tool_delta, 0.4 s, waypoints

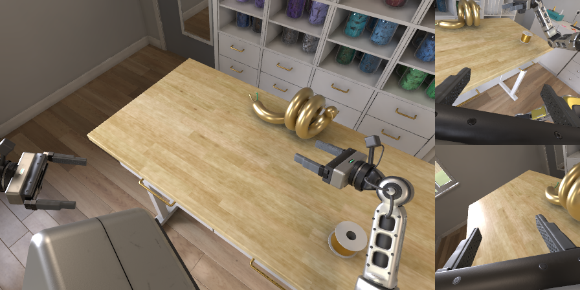R 230 578 429, -65 26 71, 76 21 62, 85. L -347 552 330, 93 35 9, 10 -3 -99, 110. Camera 780, -2 79 62, 100 2 0

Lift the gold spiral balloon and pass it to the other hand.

R510661541478487524500 L500500500
